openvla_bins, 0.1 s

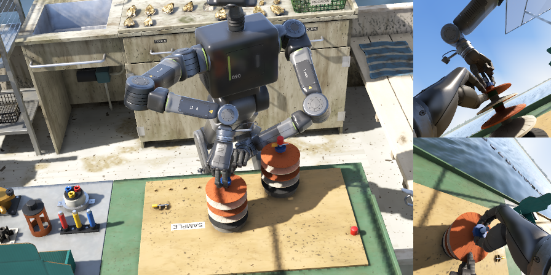R 64 142 1915, 8 77 64, -35 62 -70, 27, tips 16 25 124, 24 66 125, 5 67 125, -10 43 56, -22 42 51. L 81 128 1984, -22 78 -59, 13 62 77, 0, tips 15 -40 124, 17 -53 125, 7 -45 63, -10 -43 56, -22 -42 51. Base. Camera 1538, -8 -77 -64

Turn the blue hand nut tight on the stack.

128 128 128 131 159 153 32 128 128 128 128 128 128 128 128 128 128 128 128 128 128 128 128 128 128 128 128 128 0 128 128 128 128 128 128 128 128 128 128 128 128 128 128 128 128 128 128
